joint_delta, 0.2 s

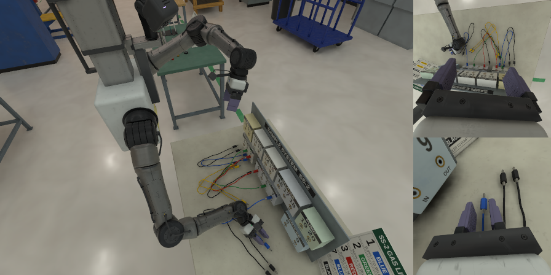R joints -5 42 -16 89 -26 -66 -84, 427 -570 38, 45 -76 -47, -86 -51 0, 28. L joints 117 -2 -97 80 140 -79 64, 401 -165 524, -34 -21 -92, 17 94 -28, 94. Torso joints 511. Base. Camera 175 -768 1033, 13 66 -74, 96 -26 -6

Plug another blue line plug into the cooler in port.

R518497495458498528506500 B500500500
